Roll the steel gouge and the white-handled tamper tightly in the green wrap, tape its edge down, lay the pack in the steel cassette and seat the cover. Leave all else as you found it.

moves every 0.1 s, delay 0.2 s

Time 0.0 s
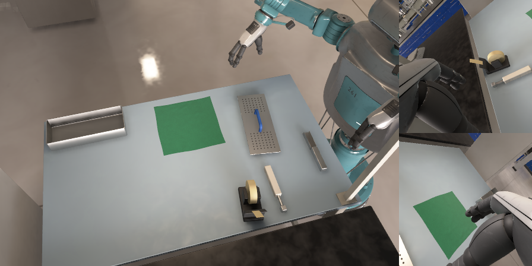C555 R543712476500600500415500448096t515488623i521606624m504606625e570701551 L621700382500600500585500552096t515512623i521394624m504394625e689672342

hold
R501500499
R502501496499499499500
R505503492498496497500
R510505486497494495500
R515506480496492493500e497498495
R520507474495490491500e496498494
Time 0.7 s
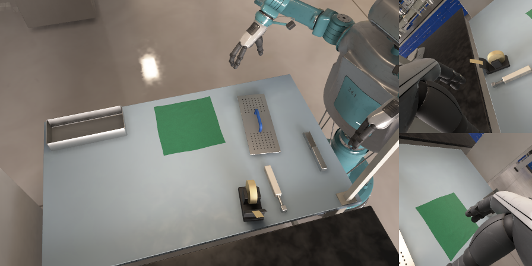C555 R545713473503600498417501445096t515488623i521606624m504606625e569702550 L621700382500600500585500552096t515512623i521394624m504394625e689672342

R525507471493489489500e495499491
R531507467491487486500e494502490
R536505464490486482500e494499490
R542503463489486479500e493500487
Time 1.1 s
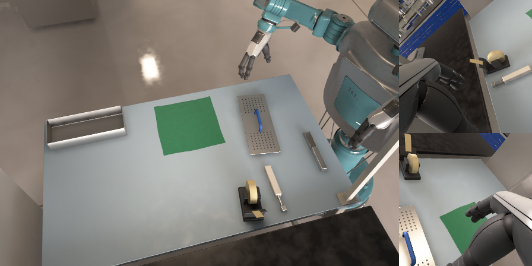C555 R555716462517598492426507433096t515488623i521606624m504606625e567701547 L621700382500600500585500552096t515512623i521394624m504394625e689672342

R547499462488487477500e492501484
R551495462488487473500e492500483
R553489463487489470500e493499484
R553483464487491467500e493499483
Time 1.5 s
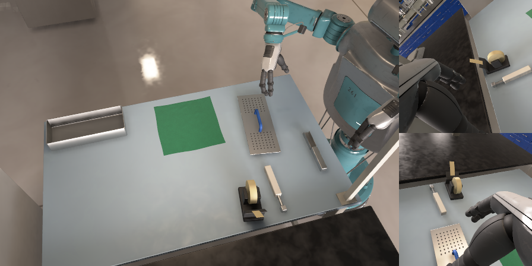C555 R574716446548586484445516418096t515488623i521606624m504606625e564701540 L621700382500600500585500552096t515512623i521394624m504394625e689672342

R550478466488494463500e492503479
R544472465490497460500e492503478
R536468464492501458500e493501477
R526468462495505456500e494500475
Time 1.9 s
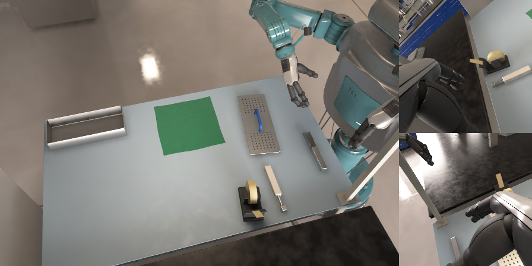C555 R597707432584550481465524409096t515488623i521606624m504606625e561701532 L621700382500600500585500552096t515512623i521394624m504394625e689672342

R514472460499509455500e494503476
R501479456504513454500e495503474
R490489452508517455500e496502473
R481504449513521457500e497502472
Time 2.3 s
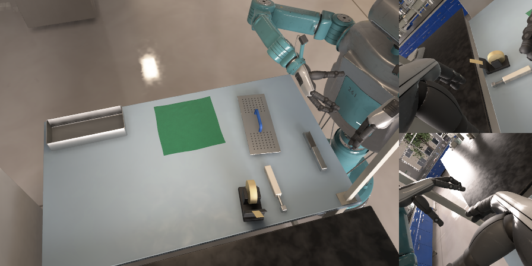C555 R607693415596492472477538410096t515488623i521606624m504606625e558701521 L621700382500600500585500552096t515512623i521394624m504394625e689672342

R474523449519524459500e498502471
R470543452525527462500
R469561458530529465500e500501472
R470572469533529469500e501502473
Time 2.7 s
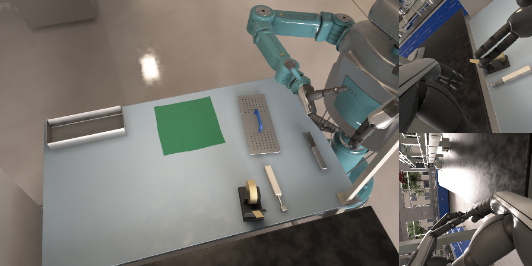C555 R598695393564452440485568429096t515488623i521606624m504606625e557702509 L621700382500600500585500552096t515512623i521394624m504394625e689672342

R471576482534528471500e502500476
R471567495533528471500e503497480
R471550504529529471500e503493485
R469530509525529470500e502492491
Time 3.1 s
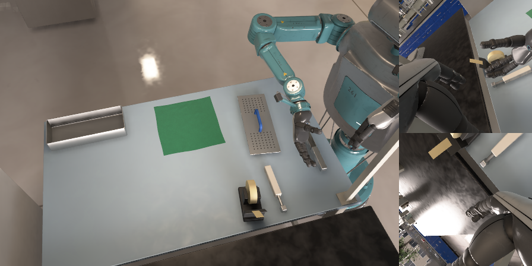C555 R584725381513471405501596471096t515488623i521606624m504606625e558703499 L621700382500600500585500552096t515512623i521394624m504394625e689672342

R467513511520529470500e502490494
R469501514518529471500e502487497
R473491517516528472500
R481485519515526472500
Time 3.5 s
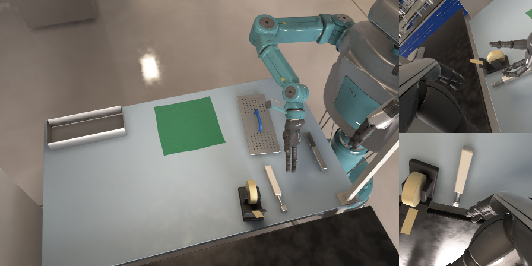C555 R569738385468509406537593496096t515488623i521606624m504606625e559699497 L621700382500600500585500552096t515512623i521394624m504394625e689672342

R489483520514523472500
R500483521514520472500
R509485522515516473500
R518490523517511475500e504487496
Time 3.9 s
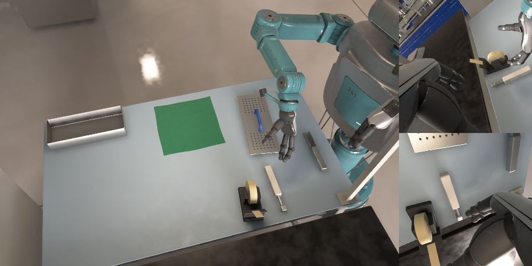C555 R561733394449545427569572496096t515488623i521606624m504606625e560693497 L621700382500600500585500552096t515512623i521394624m504394625e689672342

R525496524519507477500e504490492
R530500525521504478500e504492492
R532503526522501480500e503497491
R532503526521499482500e503497491
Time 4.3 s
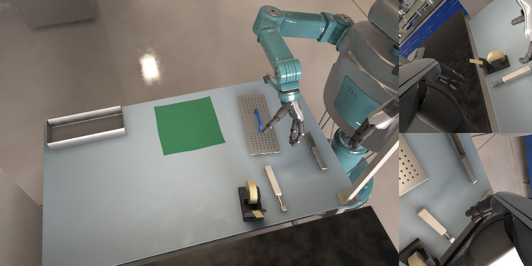C555 R570731405461578451590544499096t515488623i521606624m504606625e562689494 L621700382500600500585500552096t515512623i521394624m504394625e689672342

R530502526521497484500e503499490
R526500524519496486500e503499489
R523499521517496488500e503499490
R518498518515496491500
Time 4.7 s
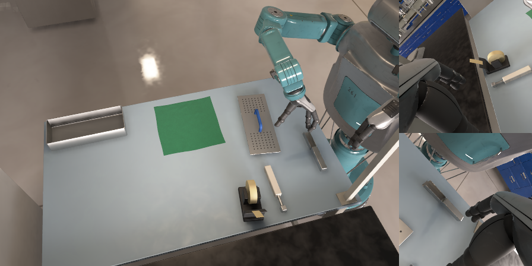C555 R583732417483596477598520511096t515488623i521606624m504606625e563688491 L621700382500600500585500552096t515512623i521394624m504394625e689672342

R514496515512496492500
R511497512509497494500
R507498508506498496500
R504499505504499497500
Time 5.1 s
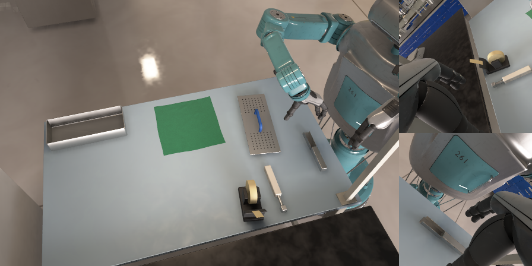C555 R591731425497600495598504518096t515488623i521606624m504606625e564688488 L621700382500600500585500552096t515512623i521394624m504394625e689672342

hold
hold
hold
R502503499t500505501i500495501m500495500
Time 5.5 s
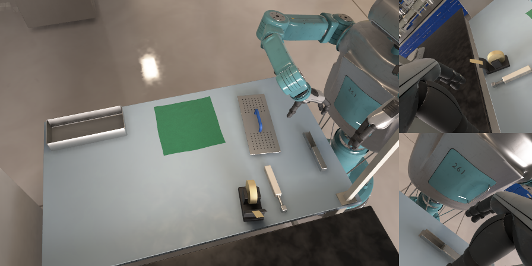C555 R593730427500600500598500520096t515488623i521606624m504606625e564689487 L621700382500600500585500552096t515512623i521394624m504394625e689672342

R504507497t500510501i500490501m500489500
R507514494t500511501i500488501m500488500e501503494
R510519492t500512500i500488500m500488500e501505492
R512523491t500512500i500489500m500488500e501508490
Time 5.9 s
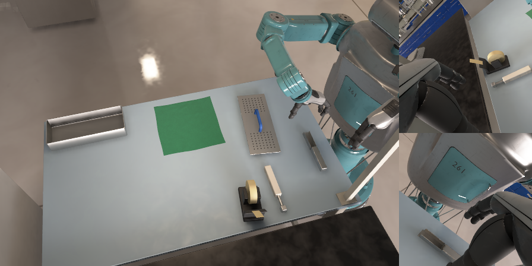C555 R594733426500600500598500520085t515497624i521596626m504597625e564690486 L621700382500600500585500552096t515512623i521394624m504394625e689672342

R512524490t500512500i500489500m500488500e501511489
R512524489t500503500i500495500m500493500e502511488
R513524490t500510500i500495500m500498500e503509487
R512524490500499501500t500502500i500498500m500498500e503511488
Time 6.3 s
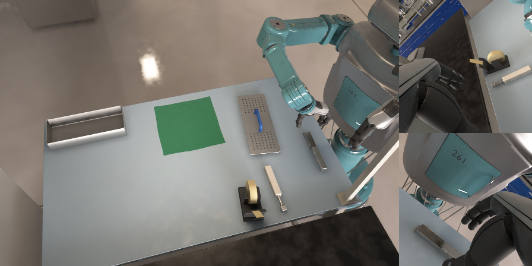C555 R599743421500600500598500520059t515509624i521584626m504584625e564694482 L621700382500600500585500552096t515512623i521394624m504394625e689672342

R512524490t500504500i500496500m500496500e503513489
R512524490499500500500t500506500i500495500e503513488
R512523490t501521497i500486498m500492499e504511489
R513524490t500503500i500498500m500498500e505512487
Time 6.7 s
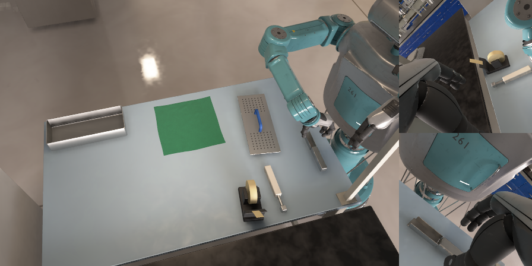C555 R604753417500600500598500520052t515513624i521580626m504581625e566698477 L621700382500600500585500552096t515512623i521394624m504394625e689672342

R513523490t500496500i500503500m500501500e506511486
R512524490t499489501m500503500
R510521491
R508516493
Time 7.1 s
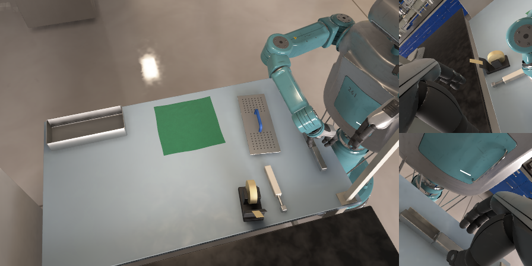C555 R610763413500600500598500520047t515517624i521578625m504579625e568703471 L621700382500600500585500552096t515512623i521394624m504394625e689672342

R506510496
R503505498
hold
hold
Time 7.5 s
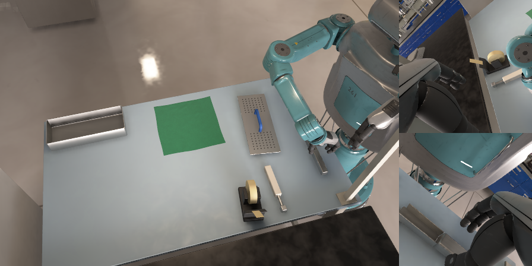C555 R612768411500600500598500520050t515514624i521579625m504580625e570707469 L621700382500600500585500552096t515512623i521394624m504394625e689672342

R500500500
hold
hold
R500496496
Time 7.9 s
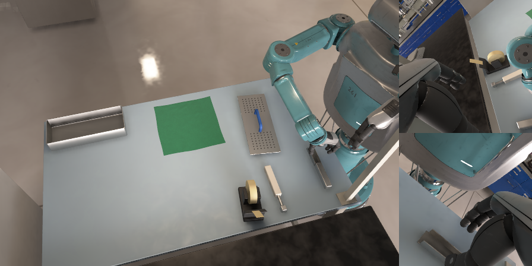C555 R612768411500600500598500520050t515514624i521579625m504580625e570707469 L621700382500600500585500552096t515512623i521394624m504394625e689672342

R500491489
R500490477
R499495465e521511472
R500503465500501500500e523521471
